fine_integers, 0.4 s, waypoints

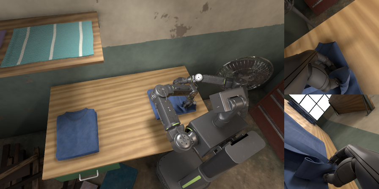R 551 -148 48, 24 40 -88, 46 76 47, 21, tips 13 24 105, 18 57 106, 3 58 107, -12 60 104, -26 59 95. L 345 -95 49, 0 52 -85, 1 85 52, 21, tips 14 -24 105, 19 -57 106, 2 -59 106, -12 -60 104, -26 -61 94. Base. Camera -96 558 1202, 50 -29 -82, -47 -88 2
55093,-14782,4843,7891,28249,6989,2082,1259,2365,10465,1835,5652,10639,279,5762,10665,-1212,6003,10391,-2632,5907,9460,34519,-9485,4852,109,30217,8506,2124,1352,-2416,10494,1889,-5706,10632,209,-5893,10599,-1204,-5982,10380,-2609,-6121,9372,0,0,0

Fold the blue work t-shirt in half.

55038,-14875,4960,7950,28491,6338,5203,1264,697,10459,1770,7220,10557,379,7081,10532,-1073,7146,10194,-2347,7294,9190,34487,-9502,4972,109,30378,7904,5150,1224,-744,10431,1787,-7141,10528,267,-7173,10499,-1085,-7100,10181,-2327,-7316,9196,-7,-12,-5
